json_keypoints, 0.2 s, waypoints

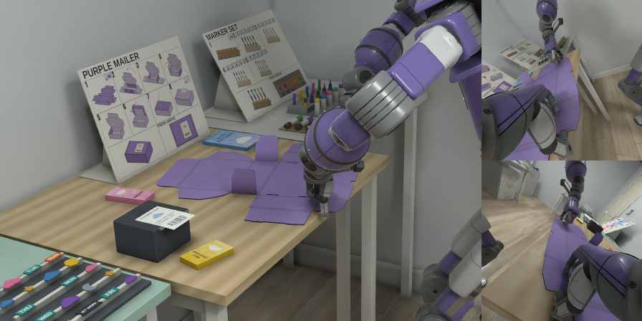R 337 -154 779, 3 9 -100, 27 96 10, 23, tips 16 19 107, 17 72 107, 6 43 74, -10 40 66. L 339 162 778, 2 -9 -100, -25 96 -9, 23, tips 16 -19 107, 17 -72 107, 6 -44 74, -10 -40 66. Base. Camera 42 1823 1548, 26 -90 -36, -96 -26 -5
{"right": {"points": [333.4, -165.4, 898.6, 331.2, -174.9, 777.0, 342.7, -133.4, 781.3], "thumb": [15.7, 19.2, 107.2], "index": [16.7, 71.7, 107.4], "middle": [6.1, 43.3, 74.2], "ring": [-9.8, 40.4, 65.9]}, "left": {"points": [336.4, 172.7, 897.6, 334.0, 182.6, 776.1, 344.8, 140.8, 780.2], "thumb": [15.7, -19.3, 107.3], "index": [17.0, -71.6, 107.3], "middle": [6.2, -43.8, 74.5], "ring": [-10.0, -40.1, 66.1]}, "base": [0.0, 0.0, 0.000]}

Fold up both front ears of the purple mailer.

{"right": {"points": [333.7, -162.0, 906.6, 333.2, -164.6, 785.8, 340.5, -137.4, 788.5], "thumb": [17.7, 23.6, 106.0], "index": [16.9, 72.2, 107.8], "middle": [6.1, 43.2, 74.0], "ring": [-9.8, 40.4, 66.2]}, "left": {"points": [336.4, 171.1, 906.5, 336.0, 172.2, 785.7, 343.1, 145.0, 788.7], "thumb": [16.9, -23.6, 105.3], "index": [16.9, -71.8, 107.3], "middle": [6.3, -43.8, 74.0], "ring": [-10.2, -40.2, 66.2]}, "base": [0.2, -0.3, 0.000]}
